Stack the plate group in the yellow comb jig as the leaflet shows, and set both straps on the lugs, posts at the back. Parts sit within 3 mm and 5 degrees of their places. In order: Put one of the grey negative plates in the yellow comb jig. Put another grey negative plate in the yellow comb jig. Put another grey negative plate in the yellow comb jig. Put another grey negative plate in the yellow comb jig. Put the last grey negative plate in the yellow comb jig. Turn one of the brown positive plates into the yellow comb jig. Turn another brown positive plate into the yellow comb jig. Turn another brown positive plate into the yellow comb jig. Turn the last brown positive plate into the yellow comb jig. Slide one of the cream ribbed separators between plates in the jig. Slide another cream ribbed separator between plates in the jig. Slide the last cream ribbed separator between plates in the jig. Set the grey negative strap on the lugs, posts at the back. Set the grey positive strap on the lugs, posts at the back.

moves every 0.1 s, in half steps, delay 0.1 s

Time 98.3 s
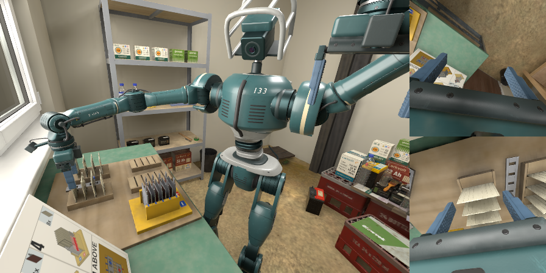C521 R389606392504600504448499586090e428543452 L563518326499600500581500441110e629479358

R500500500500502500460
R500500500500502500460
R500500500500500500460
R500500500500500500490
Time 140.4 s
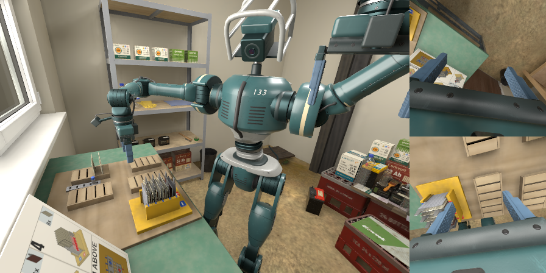C521 R426588411503600502449499586090e426532485 L563518326499600500581501441110e628480359

R385500557
R385500557
R386502559
R385506557502500499500
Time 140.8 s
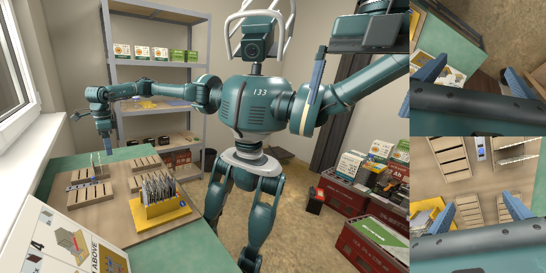C521 R402589423504600503449499586090e428533492 L563518326499600500581501441110e628480359

R393518554
R407534546e496504486
R437556530e494506487
R469570514
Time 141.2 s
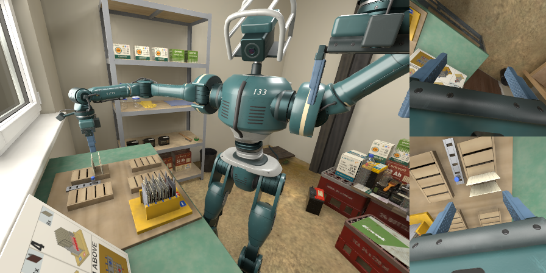C521 R383595433505600503449500586090e427534490 L563518326499600500581500441110e629480359

R490568502
R497552499
R499528498
hold
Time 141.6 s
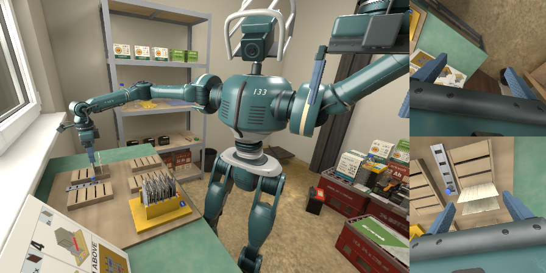C521 R382606434504600504449499586090e427537488 L563518326499600500581500441110e628480359

hold
R502500499
R500500500500500500460
R500500500500500500460
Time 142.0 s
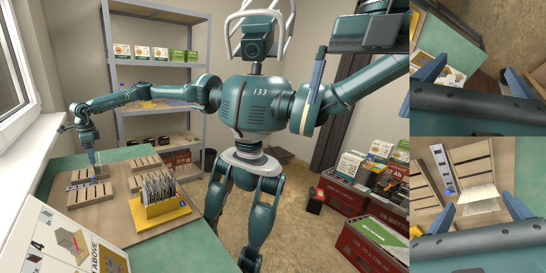C521 R382606434504600503449499586085e427537488 L563518326499600500581500441110e628480359

R500500500500500500460
R502500499500500500460
R500496500500500500490
R500474500500500500490
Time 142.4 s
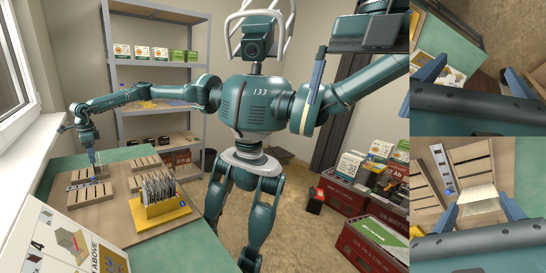C521 R382606434504600504449499586077e427537488 L563518326499600500581500441110e628480359

R500444500500500500490
R500412500
R502394499
R513400494
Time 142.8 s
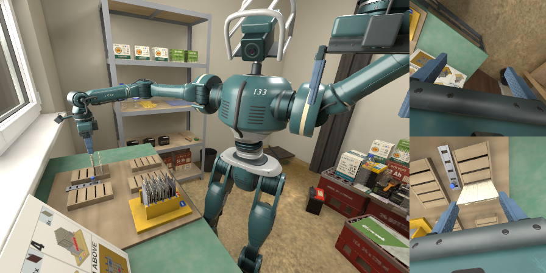C521 R382590434504600503449499586077e427534490 L563518326499600500581500441110e628480359

R531420486
R563442470
R593460454500500500500
R612474446e502490505
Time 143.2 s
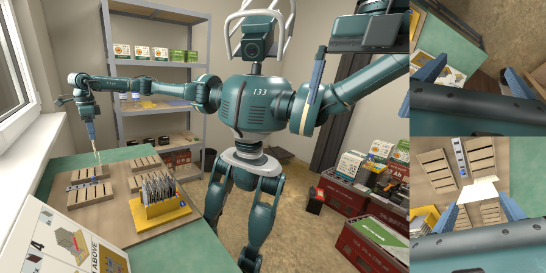C521 R394576428503600503449499586077e428531491 L563518326499600500581500441110e628480359

R617484444e499488492
R619490443500500500500
R621492442498500501500
R621492442
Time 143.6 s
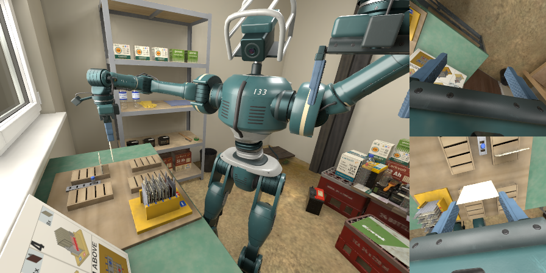C521 R419573416502600503449498586077e427529488 L563518326499600500581500441110e628480359

R621492442
R621492442e491484436
R621492442500500500500e494478426
R619492443498500501500e499476418
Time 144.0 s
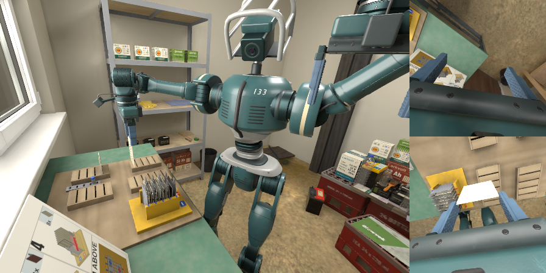C521 R444571404501600503449498586077e426526475 L563518326499600500581500441110e628480359

R617492444
R612496446
R601500451
R576508464
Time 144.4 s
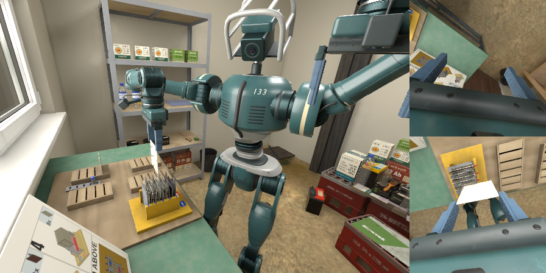C521 R467570393500600502449498586077e427522455 L563518326499600500581500441110e628480359

R547512477
R522508490
hold
R500500500
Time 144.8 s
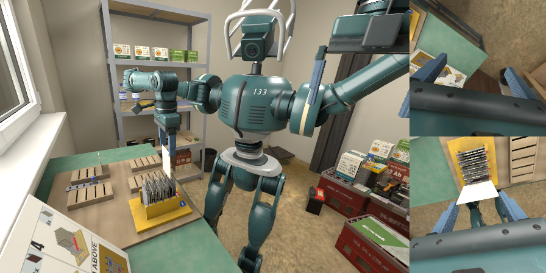C521 R473572390500600502449498586077e429522449 L563518326499600500581500441110e628480359

hold
R500502500
R498506501
R498516501
R498540501
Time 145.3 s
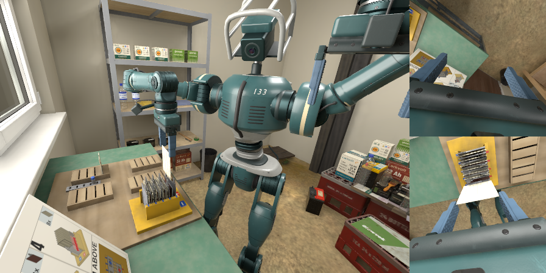C521 R473573390500600502449498586077e429523450 L563518326499600500581500441110e629480359

R500564500
R500572500
R500568500
R500556500
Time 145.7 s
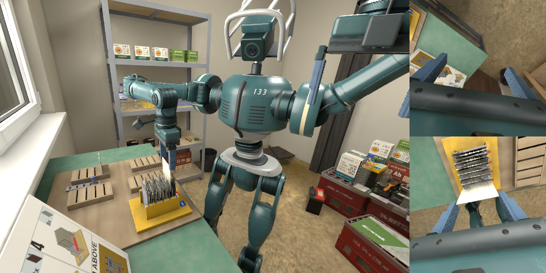C521 R473587390500600502449498586077e428530449 L563518326499600500581501441110e629480359

R500548500
R500552500e502516495
R499558498
R500548500
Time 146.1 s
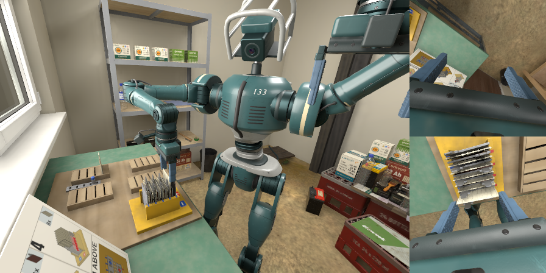C521 R473599390500600502449498586077e428534449 L563518326499600500581500441110e628480359

R500534500
R500516500
hold
R500502500
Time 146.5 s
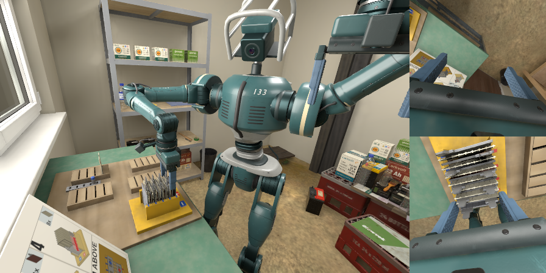C521 R473603391500600502449498586077e428536449 L563518326499600500581500441110e628480359

hold
R500502500498500501513
hold
hold
hold
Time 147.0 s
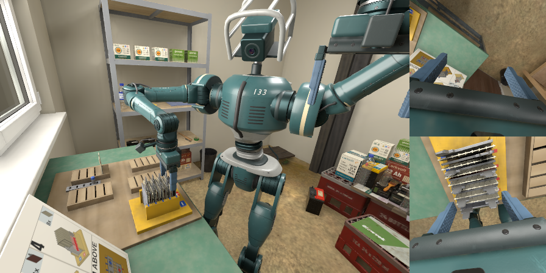C521 R473603391500600501449499586090e428536449 L563518326499600500581500441110e628480359

R500494500
R500474500
R496452502
R484442507
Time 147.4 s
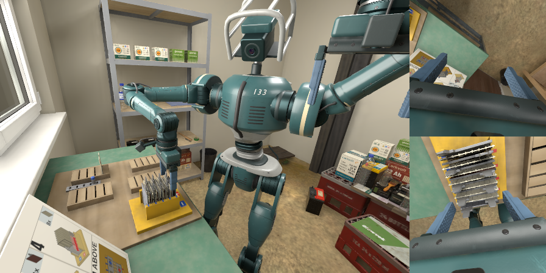C521 R473600390500600501449499586090e428534449 L563518326499600500581500441110e628480359

R465444520
R434458538502500499500
R407474552
R391488559
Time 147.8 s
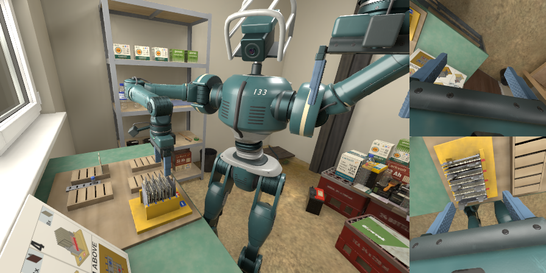C521 R463589396500600502449499586090e425531463 L563518326499600500581501441110e628480359

R388496563502500499500
R390500562e506498593
R390500562502500499500
R389500560
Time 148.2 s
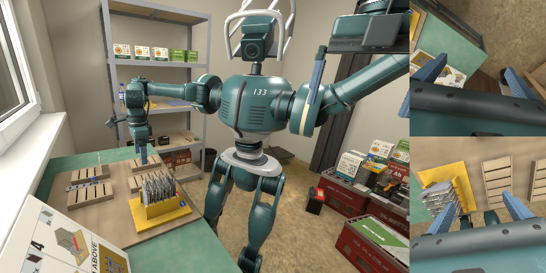C521 R440588409502600502449499586090e426531484 L563518326499600500581501441110e628480359

R390500562
R388500563502500499500
R388500563
R389504560
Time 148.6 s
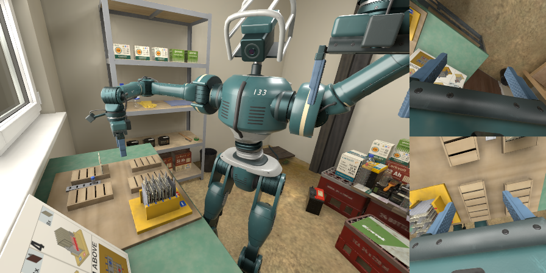C521 R416588422503600503449499586090e429533495 L563518326499600500581501441110e628480359

R391508559
R398520556502500499500
R411534550e501502497
R442556532e498504495
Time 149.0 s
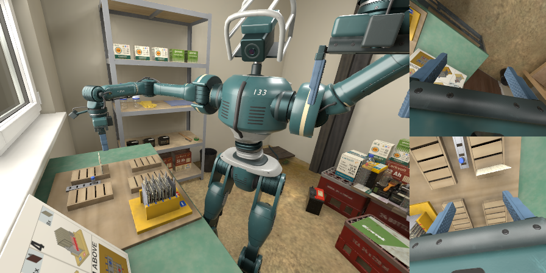C521 R394591434505600503449500586090e430534497 L563518326499600500581501441110e628480359

R473570512e497508493
R492566501
R497548499
R500528500
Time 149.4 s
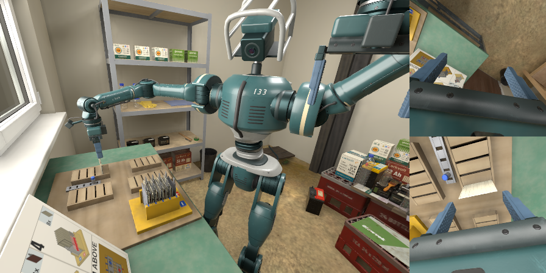C521 R388604438505600504449499586090e429536495 L563518326499600500581501441110e629480359

hold
hold
hold
R499498498500500500460
R499500498500500500460
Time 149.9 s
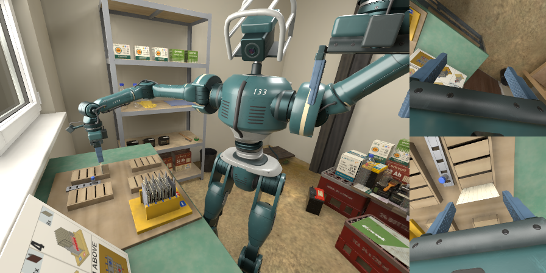C521 R388606438504600504449499586090e429536495 L563518326499600500581500441110e629480359

R502500499500500500460
hold
R500500500
hold
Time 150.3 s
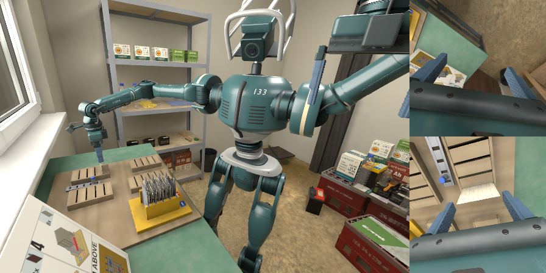C521 R388606438504600504449499586087e429536495 L563518326499600500581500441110e628480359

R500500500500500500460
R500500500500500500490
R500486500500500500490
R500460500500500500490
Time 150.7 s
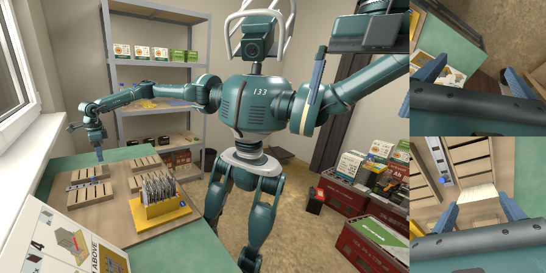C521 R388606438504600504449499586077e429536495 L563518326499600500581500441110e628480359

R502426499
R507396497
R528392485
R562408468
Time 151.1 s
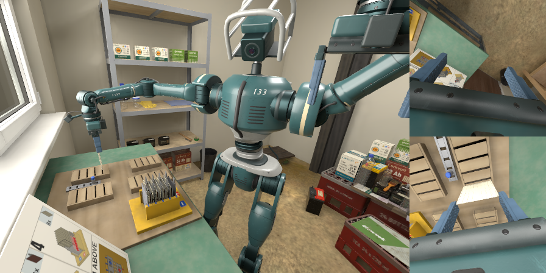C521 R389589437504600503449499586077e430533497 L563518326499600500581500441110e628480359

R590434451500500500500
R608458443
R617476439500500500500e495488483
R621486438500500500500e492482471
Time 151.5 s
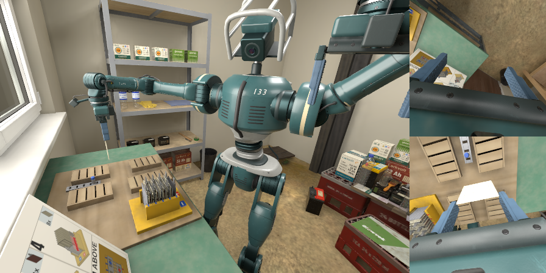C521 R409576427503600503449499586077e429531496 L563518326499600500581500441110e629480359

R620488436e488486457
R620488436497500499500e486490445
R620488436e487484436
R621490438500500500500
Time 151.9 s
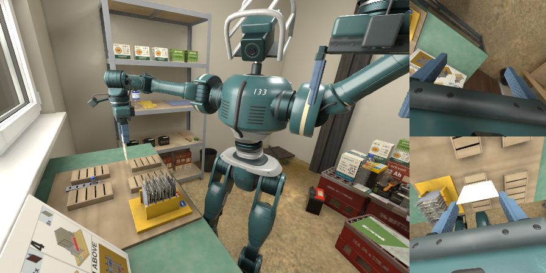C521 R433573414501600502449499586077e427527485 L563518326499600500581500441110e628480359

R621490438500500500500
R620488436
R616490440
R608494443498500501500e514474398
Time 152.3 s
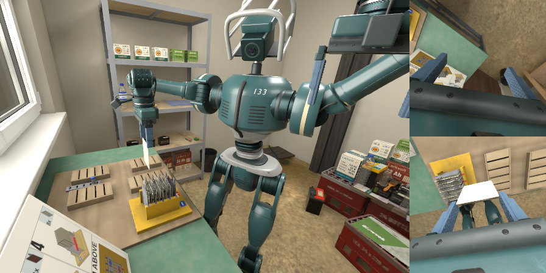C521 R459571401500600503449498586077e426523464 L563518326499600500581500441110e628480359

R591502453
R564508467
R536510482
hold
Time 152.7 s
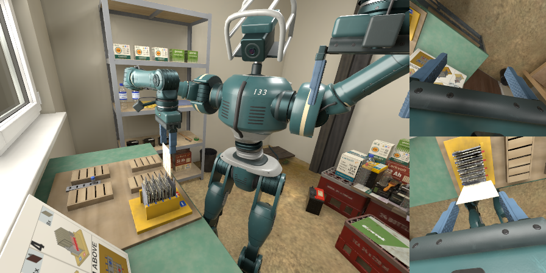C521 R475571392499600502449498586077e429520449 L563518326499600500581500441110e628480359

R502502499
hold
hold
R500506500
R499516503
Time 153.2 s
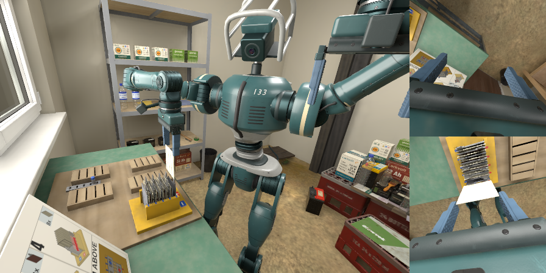C521 R476572392500600502449498586077e429521449 L563518326499600500581500441110e628480359

R499540503
R500564500
R500572500
R500566500
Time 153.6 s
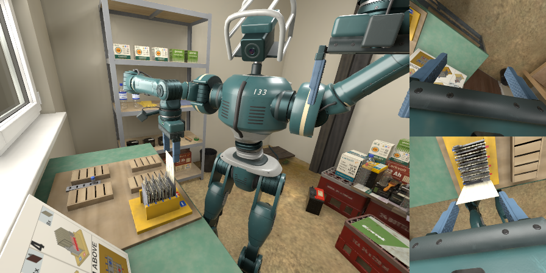C521 R476582392500600502449498586077e429526449 L563518326499600500581500441110e628480359

R500556500
R500548500
R500552500
R500558500e500524496
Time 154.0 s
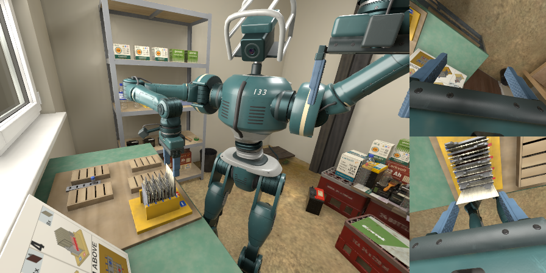C521 R476593392500600502449498586077e428532448 L563518326499600500581500441110e628480359

R500550500e500518496
R500534500
R500516500
R500504500
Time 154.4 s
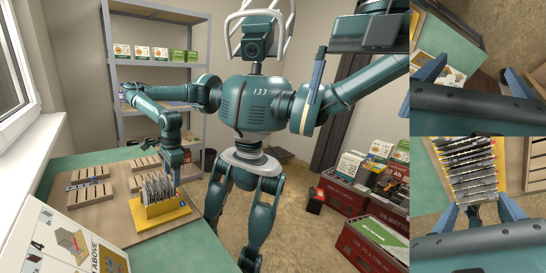C521 R476603392500600502449498586077e428535448 L563518326499600500581501441110e629480359

hold
hold
R500502500500500500513
hold
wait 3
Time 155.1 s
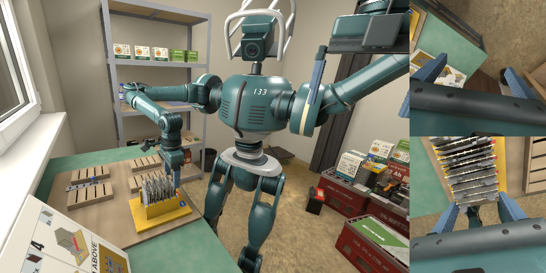C521 R476603392499600502449498586083e428535448 L563518326499600500581500441110e629480359

hold
hold
hold
R500488500
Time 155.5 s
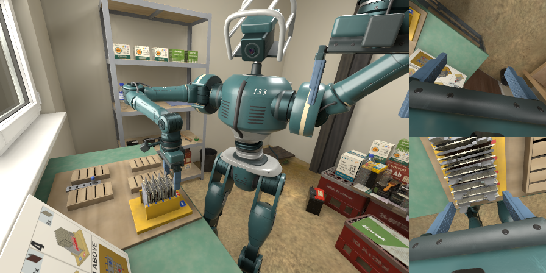C521 R476603392499600502449498586090e428535448 L563518326499600500581500441110e629480359

R500468500
R499456498
R500458500
R500470500
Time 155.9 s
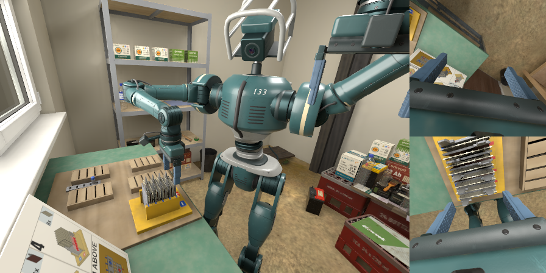C521 R476596392500600502449498586090e428532448 L563518326499600500581500441110e628480359

R500486500
R500496500
hold
hold
R476500506500508500460
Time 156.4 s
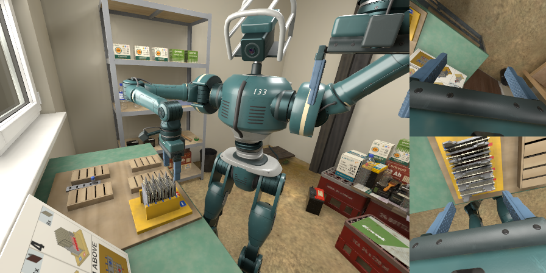C521 R476594392499600502449498586090e428531448 L563518326499600500581500441110e629480359

R447502515500520500460
R415502525500536500460
R394502532500548500460
R382502535500560500465e490498592
